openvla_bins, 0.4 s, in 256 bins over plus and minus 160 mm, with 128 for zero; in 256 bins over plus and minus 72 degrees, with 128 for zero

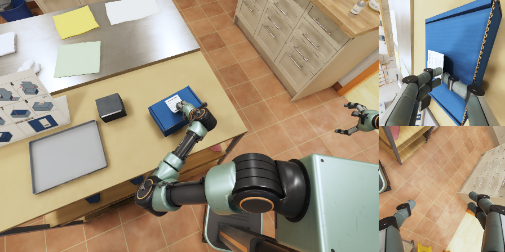R 704 -33 840, -5 -11 99, 36 -93 -8, 103, tips 0 -61 146, 12 60 147, -12 59 147. L -40 -84 900, -43 -26 87, 39 81 43, 0, tips 0 7 144, 12 -6 146, -12 -7 146. Base. Camera 1780, 2 -41 -91

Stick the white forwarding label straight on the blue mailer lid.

128 128 128 128 128 128 209 128 128 128 128 128 128 128 128 128 128 129 128 127 128 128 0 128 128 128 128 128 128 128 128 128 128 128 128
